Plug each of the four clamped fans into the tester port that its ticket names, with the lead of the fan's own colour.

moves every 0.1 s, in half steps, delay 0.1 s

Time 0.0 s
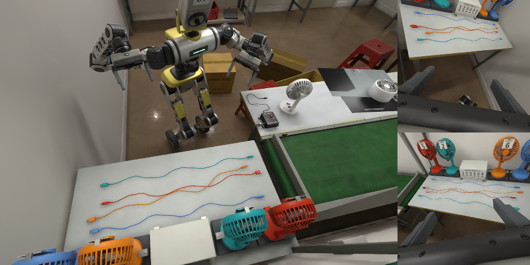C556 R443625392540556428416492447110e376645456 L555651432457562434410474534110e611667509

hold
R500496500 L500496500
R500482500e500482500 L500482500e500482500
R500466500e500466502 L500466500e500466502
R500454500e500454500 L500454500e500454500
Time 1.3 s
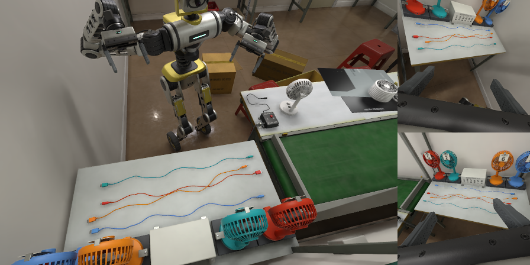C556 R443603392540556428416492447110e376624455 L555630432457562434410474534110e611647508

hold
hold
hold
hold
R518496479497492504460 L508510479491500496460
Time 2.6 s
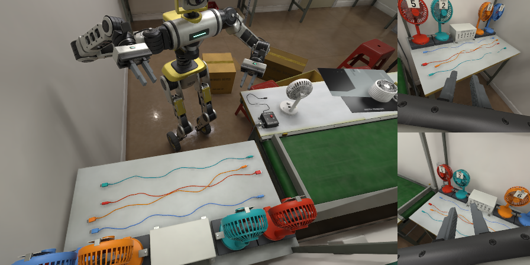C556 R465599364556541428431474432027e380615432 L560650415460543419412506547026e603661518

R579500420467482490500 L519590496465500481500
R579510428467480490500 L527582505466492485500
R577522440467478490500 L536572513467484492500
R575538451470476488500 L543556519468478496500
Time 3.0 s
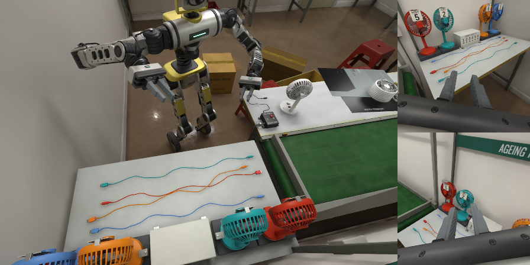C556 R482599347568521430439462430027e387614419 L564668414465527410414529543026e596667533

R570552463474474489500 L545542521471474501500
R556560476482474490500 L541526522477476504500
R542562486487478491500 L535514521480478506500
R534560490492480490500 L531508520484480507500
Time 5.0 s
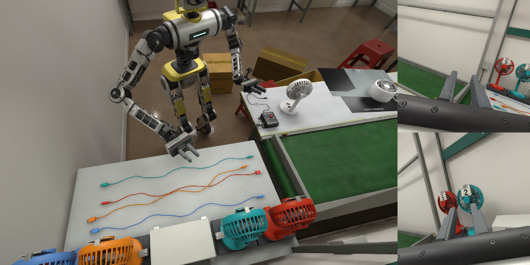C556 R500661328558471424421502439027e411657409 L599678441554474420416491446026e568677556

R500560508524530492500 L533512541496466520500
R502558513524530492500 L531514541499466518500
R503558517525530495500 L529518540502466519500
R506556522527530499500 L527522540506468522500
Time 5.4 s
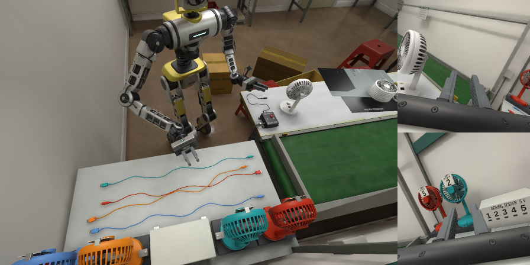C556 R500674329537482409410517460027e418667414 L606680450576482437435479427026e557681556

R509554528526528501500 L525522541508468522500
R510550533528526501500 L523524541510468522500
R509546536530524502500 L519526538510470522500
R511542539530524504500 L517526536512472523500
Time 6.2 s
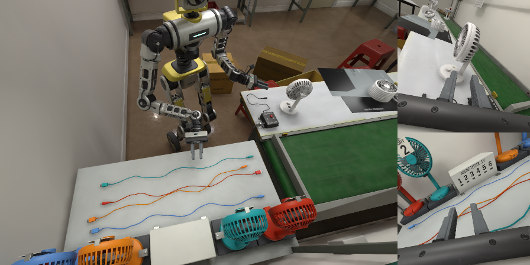C556 R504694344500525403402520506027e436681422 L615691467595519477481479404026e540686548

R502518541533520507500 L506524522517480530500
R502512541533518507500 L505520517514482531500
R499508538533518507500 L504516513514484531500
R493504533534518505500 L504512509516486532500
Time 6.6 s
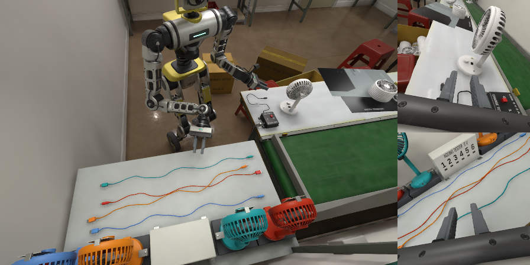C556 R505698354485548414404512524027e446683425 L616697471590542494499488401026e539689539

R493502527530516504500 L503508505513488529500
R492498519522512502500 L502502502508490522500
R494498509512508502500 L500500502506494513500
R497498504504504501500
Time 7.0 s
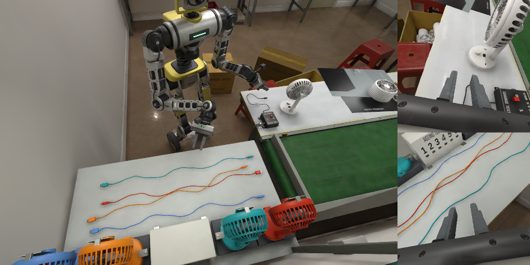C556 R503699360474565428407502536027e453683425 L617698473580560507510499400026e541691528

hold
hold
hold
B500500498
B500500493
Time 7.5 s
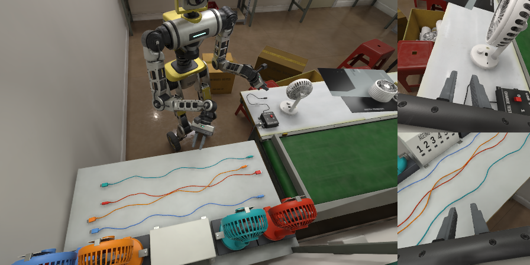C556 R503698360472566430407501538027e454683425 L617698473578562508511500401026e541691527

B499500485
B499500476
R498500500 B499500468
L500500498 B499500460
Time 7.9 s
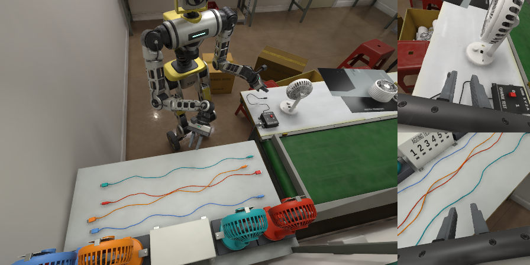C556 R498698360470566431409501541027e451683426 L616698469578562506508500400026e542691525

B498500453
B498500447
R498500500 L498500500 B497500441
B497500436
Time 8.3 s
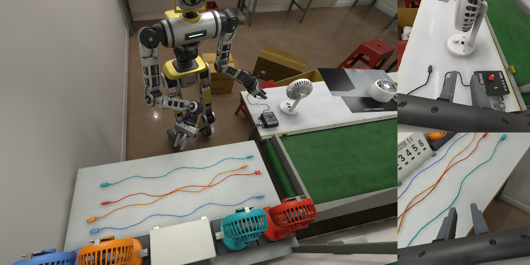C556 R477698361460566436416501554027e441683433 L610698451579562494493500400026e545691518

B497500431
B497500426
L500500498 B497501422
B497501420
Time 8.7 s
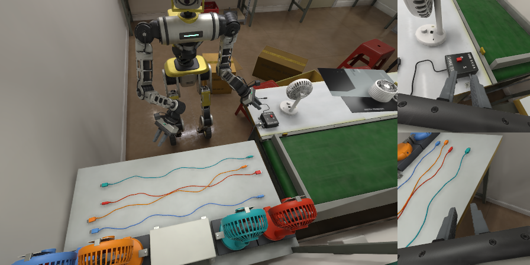C556 R448699367448566446429501570027e427683446 L596698428576562478472500404026e547691507

L500500500 B497500419
B497500418
B497500417
R500500502 B497500418
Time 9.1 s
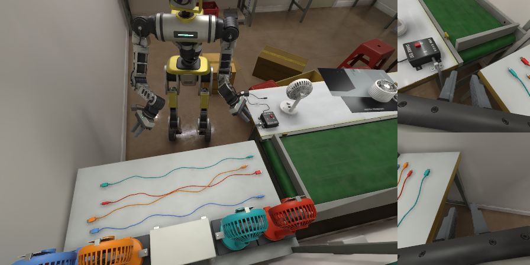C556 R416699383436566460448502585027e415683464 L575698405568562460450500414026e546691494

B497500420
R500500500 B497500422
B497501425
B497501428
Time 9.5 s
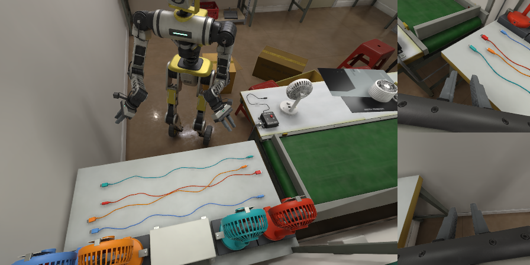C556 R389699406428566477470501595027e408683484 L549698389556562445430500429026e543691481

B497500433
B497500439
B498500445
L502500500 B498500451
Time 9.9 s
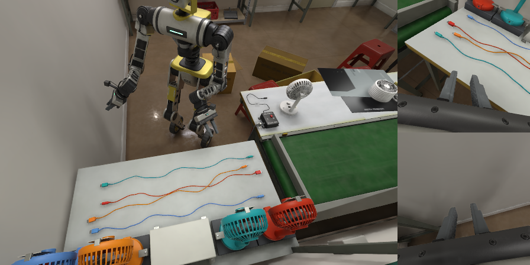C556 R372699429425566492490502600027e407683502 L524698380544562435417500444026e537691472

R500500498 B499500458
B499500465
B499500473
R502500498 B499500481
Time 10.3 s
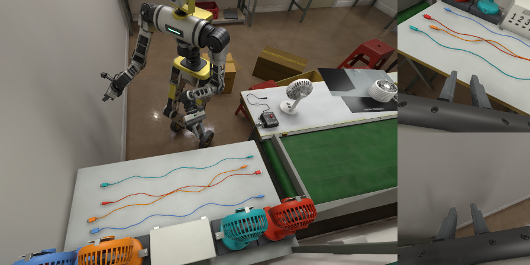C556 R363698446425566502504502600027e407683514 L508698377535562429410500456026e533691466

L502500500 B499500489
R500500498 B501500498
L502500500 B507500508
B517500519
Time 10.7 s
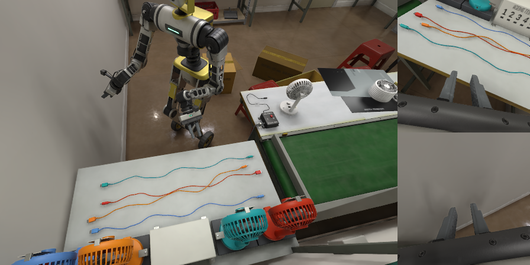C556 R361698451425566505507502600027e408683517 L503698377532562428409500459026e532691465

B527501529
R501502496 L500502498 B536501539
B545502548
B552502555
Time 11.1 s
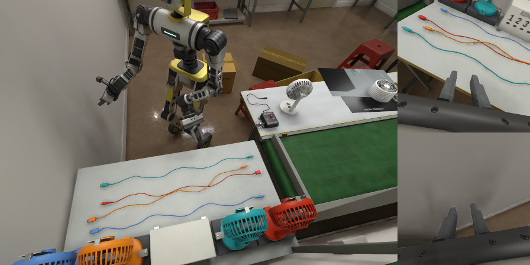C556 R360698432425566498499502600027e401683501 L508698370538562431412500452026e529691460

B558503562
L502500498 B562504568
R500500498 B565505571
B567505573
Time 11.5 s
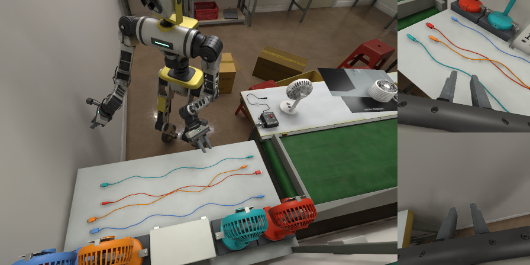C556 R362698388426566485481502598027e390683464 L519698355550562439423500437026e523691448

B568505574
B567504573
B564504570
L500500502 B560504566
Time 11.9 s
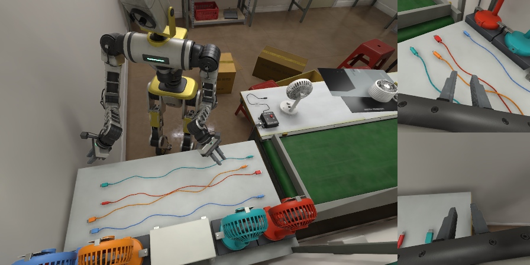C556 R376699337431566469460501591027e386683418 L537698340562562452439500421026e520691431

B555504560
B549503553
B541502545
B533501536
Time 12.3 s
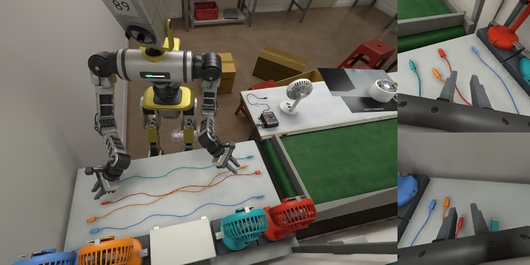C556 R396699299438566457444501583027e391683380 L553698331570562464454500411026e520691418

L498500500 B523500526
R498500502 B514500515
R495498503 L498498500
R497498504
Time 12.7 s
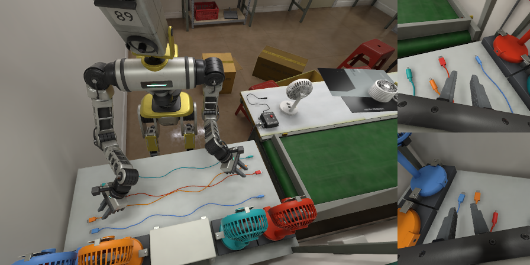C556 R407699283442566452437501577027e395683363 L561699328573562470462500408026e520691412

hold
hold
hold
R497504495500508500500 L509504504500492500500
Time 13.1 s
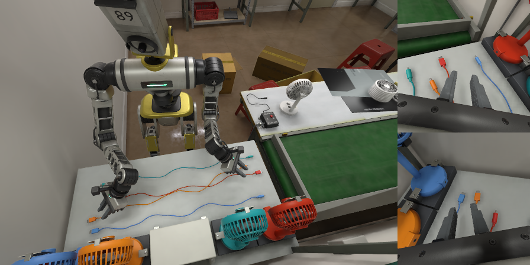C556 R407698283442566452437501577027e395683363 L561698328573562470462500408026e520691411

R492508488500516498500 L520508510500482500500
R486514477502524498500 L534514515500472500500
R481518470502528498500 L545518521500468500500
R479520470502530498500 L548520524500466500500
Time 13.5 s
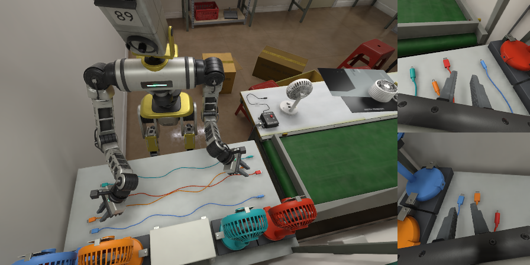C556 R405700281438566459445501584027e398682360 L565700330576562479473500404026e519691409

R479522471500530498500 L548522524500466500500
R479524471500530498500 L547522521500466502500
R481522474502530498500 L545522519500466502500
R485516483502524498500 L532518514500470500500
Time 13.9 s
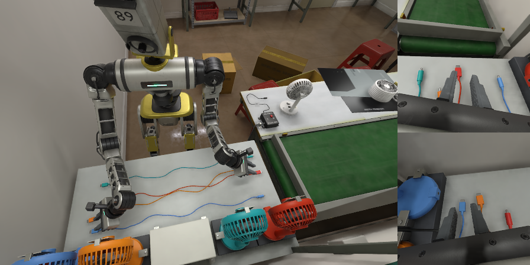C556 R400705274431568475466501594027e405678351 L575705335578562499499500400026e520691403

R491512494500518500500 L519512508500478500500
R494506499500510500500 L507506503500488500500
R500502500500504500500
hold
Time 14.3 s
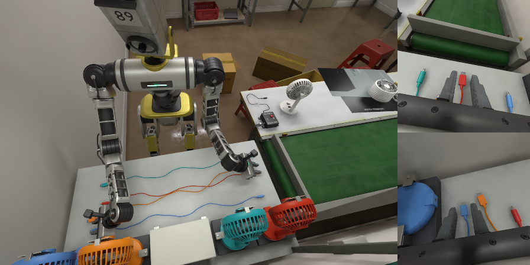C556 R398708272428568486480500598027e409673346 L580708337577562512516500401026e520691398

hold
R494512497
R489524494
R487534493
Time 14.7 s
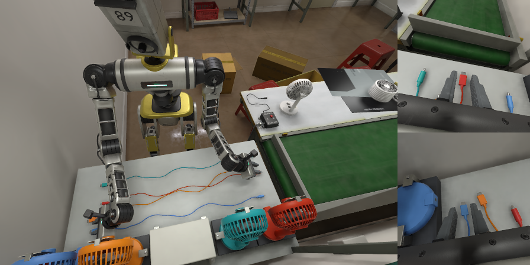C556 R398709272428568486480500598027e409673346 L580708337577562512516500401026e520691398

R489540494
R493534497
R496522497500498498500
hold
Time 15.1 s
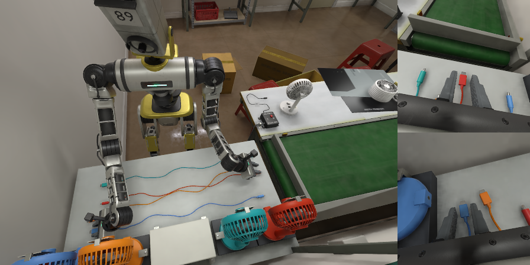C556 R395716270428568486481500598027e409673345 L580708337577562512516500401026e520691398

R500504502500500500500
R500500500
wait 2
R500504500
R500506500
hold
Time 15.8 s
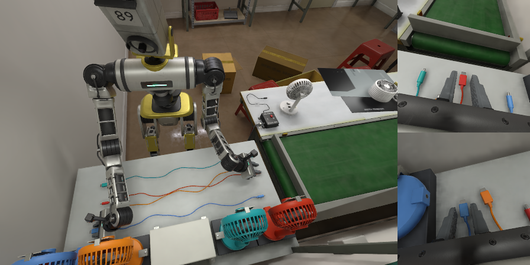C556 R395718270428568485480500598027e409673345 L580708337577562512516500401026e520691398

hold
R500506500500500498473
hold
hold
hold
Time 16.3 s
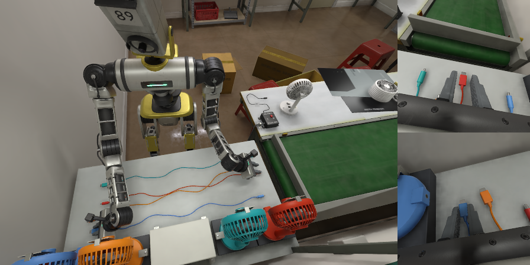C556 R395718270428568485480500598015e409673345 L580708337577562512516500401026e520691398

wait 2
R500490500500490500500
R506472501500480500500
R527452507500472500500
R550442516500466500500
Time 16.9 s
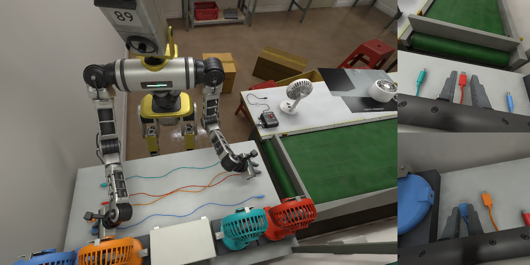C556 R396715270430568480473500596015e407675348 L580708337577562512516500401026e520691398

R569450522500464500500
R579464524500464500500
R585476525500464500500
R587482525500464500500
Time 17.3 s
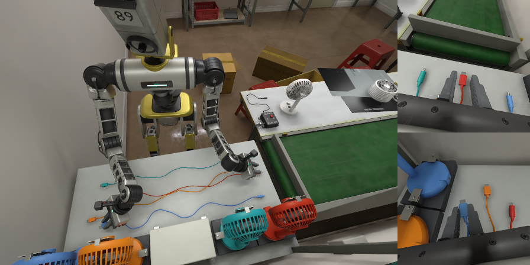C556 R412704275439568460445500584015e405680354 L580708337577562512516500401026e520691398

R587486523500464500500
R589488523500464500500
R590490522500464500500
R590494522500464500500
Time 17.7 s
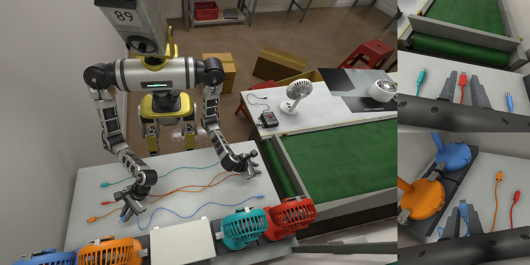C556 R431701280452568445425500566015e407682359 L580708337577562512516500401026e520691398

R590496522500462500500
R592498520500462500500e522504512
R592500518500464500500
R591500516500464500500
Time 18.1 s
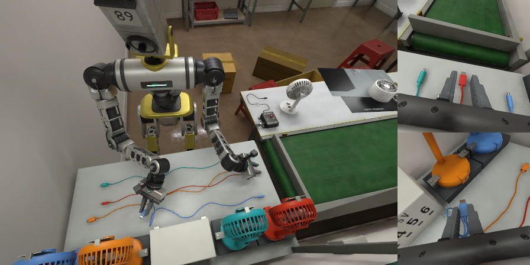C556 R451700285469568434409500542015e411683361 L580708337577562512516500401026e520691398

R591502514500462498500
R591506512500464498500
R592510510500464500500
R591514503500462500500
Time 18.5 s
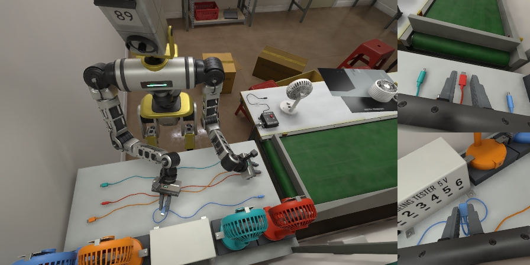C556 R471701288488568428401500517015e416683361 L580708337577562512516500401026e520691398

R583524490500462498500
R570530477500464500500
R544528474500470500500
R519518477500476498500
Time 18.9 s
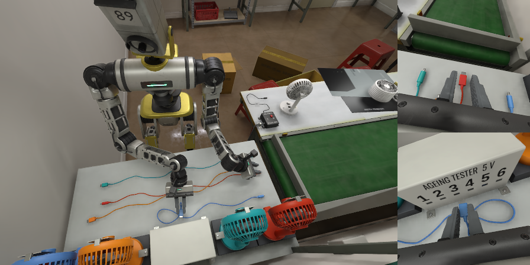C556 R488706285507568427401500489015e420680358 L580708337577562512516500401026e520691398

R503510486500486498500
hold
hold
hold
R500502492 L504512499
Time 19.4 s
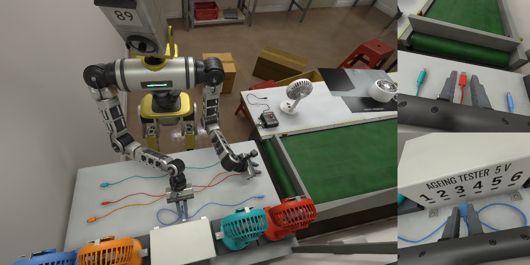C556 R489708283514568428402501481015e418679356 L580708337577562512516500401026e520691398

R501502484 L511526498
R504502478 L513538498
R503500476 L513542498
R499496471496500501500 L508534500
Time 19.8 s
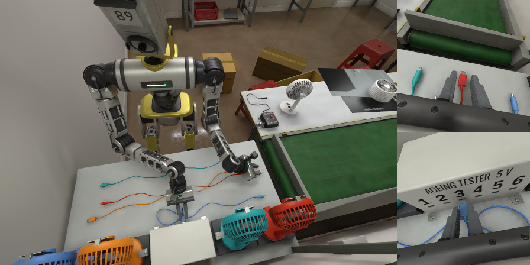C556 R489708280514568428402500481015e419678354 L582713336577562512516500401026e521691398

R495494464494502501500 L504522501
R494494470 L500510500
R494494470492504500500
hold
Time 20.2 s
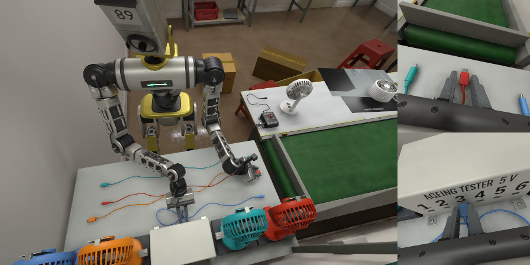C556 R490708278515569429402500480015e420677353 L583717337577562512516499401026e521691399

hold
R496496487496502499500 L500506498502502500473
R498500500498500500500
R500500502
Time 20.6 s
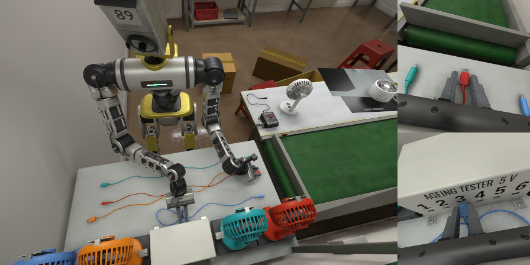C556 R490708278515569429402500480015e420677353 L583717337578562512516500401016e521691399

R500500502500502502500
hold
hold
hold
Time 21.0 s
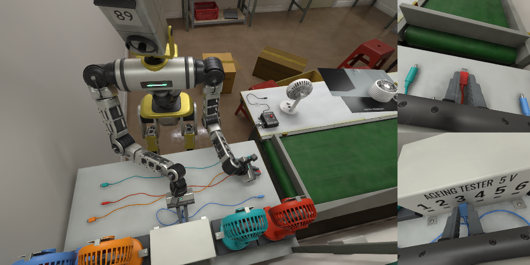C556 R490708278514568428402500480015e420677353 L583717337578562513516500401015e521691399

hold
R498500502500500500511
hold
R500500502 L501506496500500502500
hold
R499492504500506502500 L499496496500506502500
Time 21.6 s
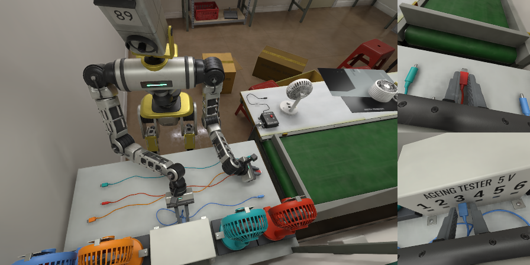C556 R489708278514568428402500480026e419677353 L583717337578562513516500401015e521691399

R496478509500514502500e519504508 L497478495500516502500
R480462517500524500500 L479456492500524500500
R449452523500532500500 L447444481498530500500
R422454522500536500500 L420446472500534500500
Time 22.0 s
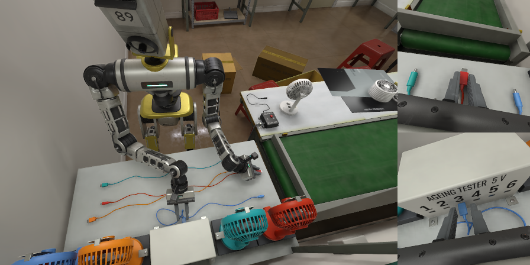C556 R488704280507568427400499490026e422678354 L581713335578562504505500400015e521692402

R407472519500538500500 L409460466500536498500
R400488513498538502500 L405474463500536500500
R397494506498538502500 L404480461500536500500
R395500504500538500500 L402484460500536500500
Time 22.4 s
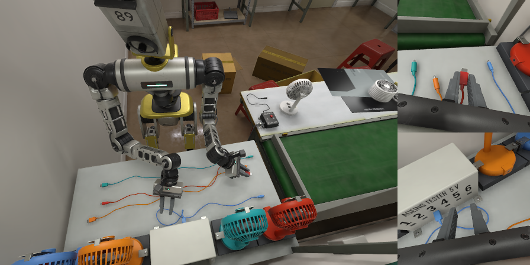C556 R472697284490568427401500514026e416681357 L565704330577562486482500402016e517692406

R396504502500538500500 L402488460500536500500e495498503
R398508502500538502500e472508517 L402492460500536500500e518500493
R398508501500538502500 L402494459498536500500e528500483
R400510499500538502500 L402496459500536500500e519502477
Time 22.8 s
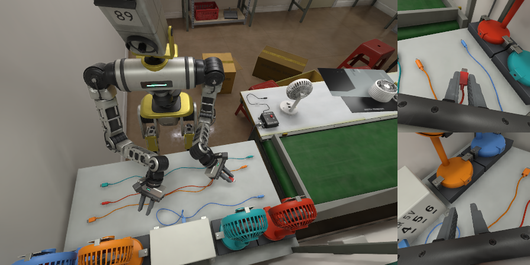C556 R446697285467567434410500544026e409683360 L541701320570562463453500412016e516691406

R398512499500536502500 L402496459500536502500e512500472
R398514499500536500500 L403498457500536502500e508498467
R401514497498538500500 L403500457500536500500
R401518497500538502500 L403500455500538500500e495498462
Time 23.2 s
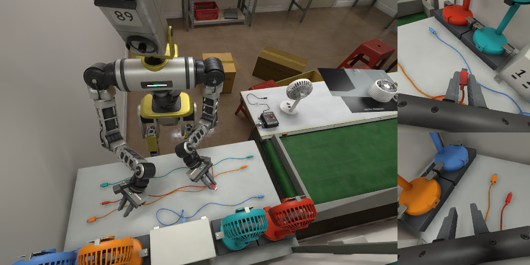C556 R424699285450567445426500567026e402684362 L519700311557562446431500427016e519691400

R401520495500536502500 L403502455500538502500e498496459
R403522493500536500500 L403504453500536500500e499494455
R407526494500538500500 L404506451500536500500
R423524495498534500500 L406508449500536502500
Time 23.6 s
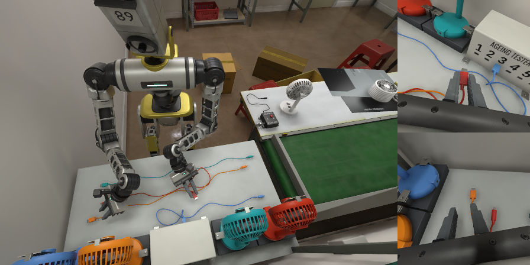C556 R403704284436567461448500585026e397683362 L498700301541561432414500449015e518690391

R452520495498528502500 L409512446500536502500
R476512495500518502500 L418518441500534500500
R492506498500508500500 L429526435500530500500
L450526441500520502500
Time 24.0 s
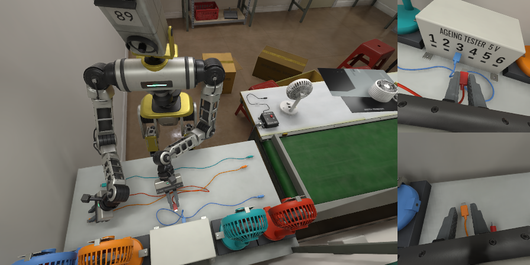C556 R391708283429566475467500594026e397682360 L478703289522562424404501473015e514688382

L478522457
L497516475
hold
L500502498
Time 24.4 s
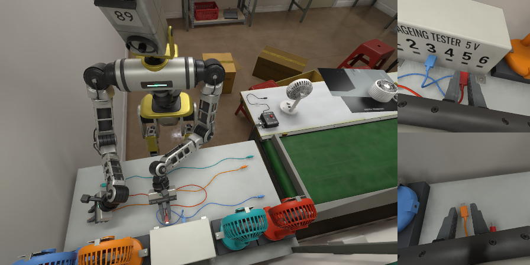C556 R391708283429566476468500595026e397682360 L472708279515562423402500481016e511685375

hold
hold
hold
R496510497 L505500495
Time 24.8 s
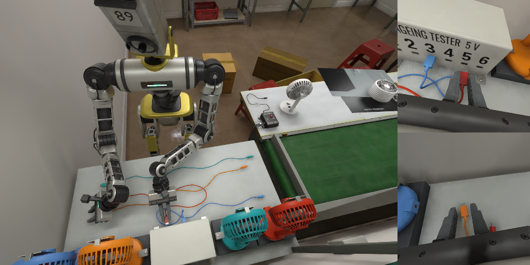C556 R391708283429566476468500595026e397682360 L472708279515562423402500481016e511685375

R493522493 L508500489
R489536492 L506500489
R489540492 L502498488
R493532495 L503498486
